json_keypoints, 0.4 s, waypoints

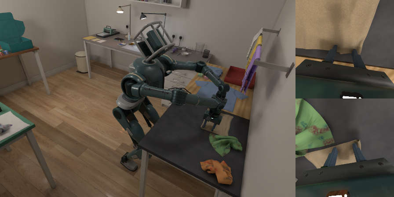R 547 -20 776, -3 1 -100, -100 0 3, 47. L 538 215 776, -4 -1 -100, -100 1 4, 47. Base. Camera 576 -1010 1592, -39 73 -57, 86 50 6
{"right": {"points": [550.6, -20.9, 896.4, 580.3, -19.8, 775.4, 513.1, -19.7, 777.6]}, "left": {"points": [543.2, 215.6, 895.6, 504.5, 215.2, 777.2, 571.2, 214.8, 774.2]}, "base": [0.0, 0.0, 0.000]}

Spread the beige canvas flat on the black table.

{"right": {"points": [551.2, -20.6, 892.0, 580.4, -19.8, 770.9, 513.2, -19.6, 773.3]}, "left": {"points": [543.2, 215.5, 891.5, 504.5, 215.1, 773.1, 571.2, 214.7, 770.1]}, "base": [-0.1, 0.0, 0.000]}
